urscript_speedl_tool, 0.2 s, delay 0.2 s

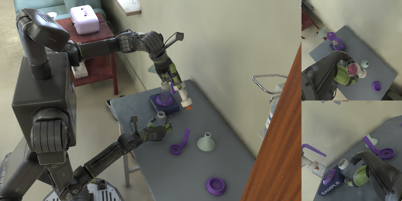R 49 1038 990, 22 29 93, 97 -1 -23, 49, tips 15 15 125, 24 78 126, 6 78 125, -10 41 66, -21 40 59. L 112 782 943, 45 74 -51, -7 -53 -84, 38, tips 16 -20 124, 24 -73 125, 7 -73 125, -10 -43 56, -22 -42 51. Base. Camera 1095, 0 68 74, 100 0 0

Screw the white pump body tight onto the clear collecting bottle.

speedl(in_tool([0.020, 0.000, -0.008, 0.00, 0.00, 0.00]), a=5) # right
rq_move(176) # right
set_thumb([0.010, 0.119, -0.040]) # right
set_index([-0.005, -0.062, -0.015]) # right
set_middle([0.000, -0.057, -0.020]) # right
set_ring([0.000, 0.000, -0.013]) # right
set_little([0.003, 0.000, -0.012]) # right
speedl(in_tool([0.000, -0.004, 0.005, -0.05, -0.01, -0.01]), a=5) # left
rq_move(195) # left
set_thumb([0.000, 0.000, 0.000]) # left
set_index([0.000, 0.000, 0.000]) # left
set_middle([0.000, 0.000, 0.000]) # left
set_ring([0.000, 0.000, 0.000]) # left
set_little([0.000, 0.000, 0.000]) # left
set_base([0.000, 0.000, 0.00])
